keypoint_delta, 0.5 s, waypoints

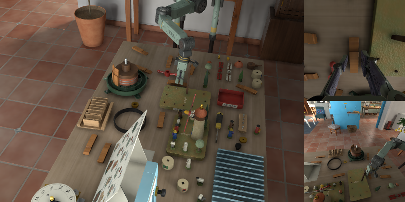R 189 1208 1565, -7 100 3, -22 1 -97, 36. Base. Camera 1251, 1 66 75, 100 -2 0

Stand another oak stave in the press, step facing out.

R502516502496500481505499518 B500500500
